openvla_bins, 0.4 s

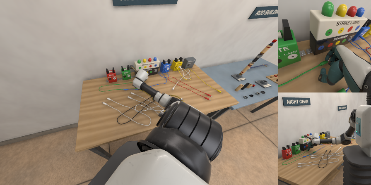R -3 -113 898, -34 44 83, 52 -65 56, 15, tips 17 25 107, 17 68 108, 6 43 74, -10 40 66, -21 39 60. Base. Head -51 49. Camera 627, 1 -65 -76

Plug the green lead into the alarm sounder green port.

128 135 138 128 111 108 38 128 129 128 128 127 128 128 128 128 128 128 128 128 128 128 128 128 128 128 128
